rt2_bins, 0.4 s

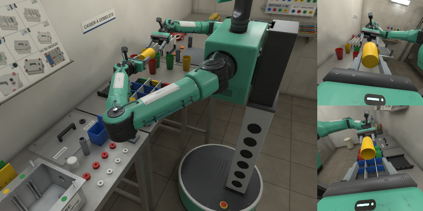R 511 -52 1100, -5 95 -31, 100 5 -1, 74. L 499 88 1101, 4 -100 -9, -100 -4 1, 49. Base. Camera -105 993 1618, 40 -68 -61, -88 -48 -4

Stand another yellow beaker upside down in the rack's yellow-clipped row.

0 143 112 108 69 125 129 84 125 144 119 185 130 128 162 128 128 128
